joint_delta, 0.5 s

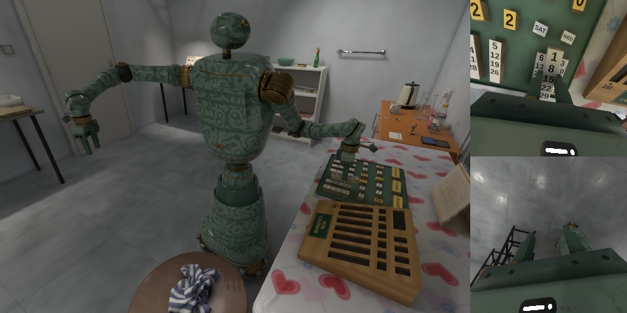R joints 110 58 -116 82 -107 89 -130, 531 -413 924, 0 0 -100, -81 -58 0, 55. L joints -35 -1 85 126 97 -137 86, -27 537 833, 0 8 -100, 99 11 1, 24. Torso joints 301. Base. Camera 899 615 1369, -72 -50 -48, -57 82 -1

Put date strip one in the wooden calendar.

R499500500499500499500500 L559641360524427470691490 B500500500
